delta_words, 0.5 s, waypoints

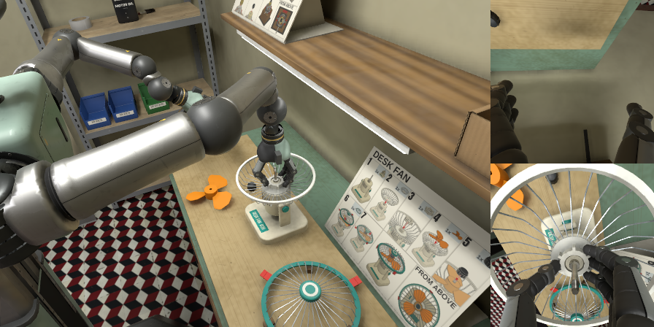R 24 655 762, -1 100 1, 98 1 21, 41, tips 0 -27 145, 23 25 146, 0 32 147, -23 24 146. L -160 595 1092, 67 64 38, -40 -13 91, 126, tips 0 92 134, 23 -91 135, 0 -90 136, -23 -90 136. Base. Camera 850, -6 61 79, 100 10 0

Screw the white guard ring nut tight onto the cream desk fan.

R right 0 tipaway 0 open 11t500492500i500507500m500507500r500509500 L right 0t500500500i500500500m500499500r500499499 B500501500
